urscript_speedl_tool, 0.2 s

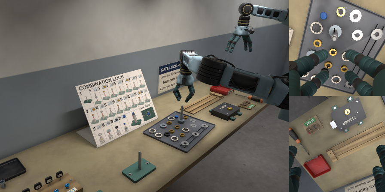R 551 282 1379, 0 100 -1, -95 0 -30, 112, tips 19 -66 131, 19 66 131, -19 66 131, -19 -66 131. L 214 496 1146, 0 100 0, 95 0 -32, 24, tips 19 20 131, 19 -20 130, -19 -20 130, -19 20 130. Base. Camera 660, 1 39 92, 100 -2 0

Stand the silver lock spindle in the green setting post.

speedl(in_tool([0.000, 0.000, 0.000, 0.00, 0.00, 0.00]), a=5) # right
rq_move(0) # right
set_thumb([0.000, 0.000, 0.000]) # right
set_index([0.000, 0.000, 0.000]) # right
set_middle([0.000, 0.000, 0.000]) # right
set_ring([0.000, 0.000, 0.000]) # right
speedl(in_tool([0.007, -0.001, 0.025, 0.00, 0.00, 0.00]), a=5) # left
rq_move(193) # left
set_thumb([0.000, 0.033, 0.011]) # left
set_index([0.000, -0.044, 0.014]) # left
set_middle([0.000, -0.044, 0.014]) # left
set_ring([0.000, 0.044, 0.014]) # left
set_base([0.000, 0.000, 0.00])
